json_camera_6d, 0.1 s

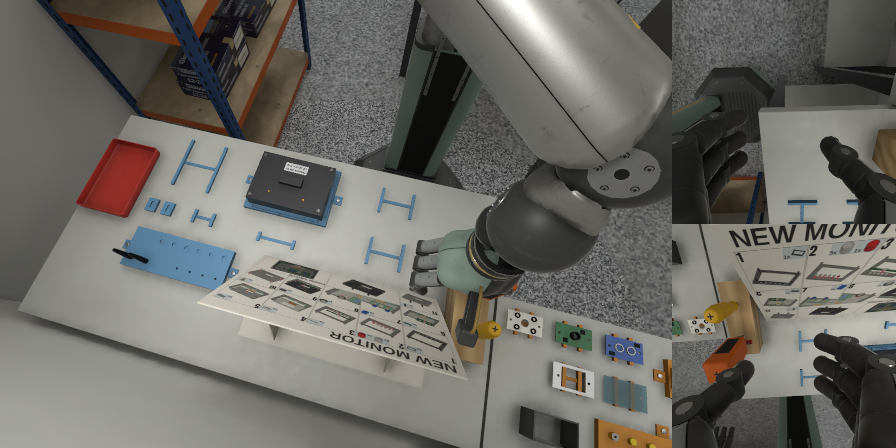R 168 82 485, 2 35 94, -96 -24 11, 56, tips 0 -38 145, 23 36 146, 0 36 146, -23 36 147. L 437 -61 717, 2 34 94, -36 88 -31, 69, tips 0 44 145, 23 -43 147, 0 -43 147, -23 -43 147. Base. Camera 789, -2 -35 -94
{"right": {"position": [0.168, 0.082, 0.485], "rotation": [-0.261, 0.906, -0.333, -0.965, -0.238, 0.110], "gripper": 0.056, "thumb": [0.000, -0.038, 0.145], "index": [0.023, 0.036, 0.146], "middle": [0.000, 0.036, 0.146], "ring": [-0.023, 0.036, 0.147]}, "left": {"position": [0.437, -0.061, 0.717], "rotation": [0.932, 0.332, -0.145, -0.362, 0.880, -0.309], "gripper": 0.069, "thumb": [0.000, 0.044, 0.145], "index": [0.023, -0.043, 0.147], "middle": [0.000, -0.043, 0.147], "ring": [-0.023, -0.043, 0.147]}, "base": [0.000, 0.000, 0.000]}

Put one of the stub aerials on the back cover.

{"right": {"position": [0.170, 0.082, 0.484], "rotation": [-0.261, 0.906, -0.334, -0.965, -0.238, 0.109], "gripper": 0.056, "thumb": [0.000, -0.037, 0.145], "index": [0.023, 0.036, 0.147], "middle": [0.000, 0.036, 0.146], "ring": [-0.023, 0.037, 0.147]}, "left": {"position": [0.439, -0.062, 0.717], "rotation": [0.932, 0.332, -0.145, -0.362, 0.880, -0.309], "gripper": 0.069, "thumb": [0.000, 0.044, 0.145], "index": [0.023, -0.042, 0.147], "middle": [0.000, -0.043, 0.147], "ring": [-0.023, -0.043, 0.147]}, "base": [0.022, -0.053, 0.000]}
